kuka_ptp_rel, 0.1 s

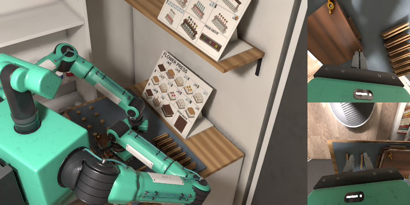R joints 52 29 -78 124 58 -101 98, 387 -59 127, 0 1 -100, 17 99 1, 30. L joints 93 10 -124 86 95 -57 105, 577 8 86, 0 0 -100, 51 -86 0, 2. Torso joints 770. Base. Camera -385 -789 1366, 62 45 -64, 59 -81 0

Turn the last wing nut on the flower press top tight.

R: PTP_REL {A1 -0.10, A2 0.04, A3 -0.10, A4 -0.07, A5 -0.17, A6 0.14, A7 -0.07}
L: PTP_REL {A1 -0.09, A2 0.02, A3 -0.09, A4 0.11, A5 -0.35, A6 0.21, A7 -12.65}
L: GRIP(0.3)
SET_torso({t1 1.4})
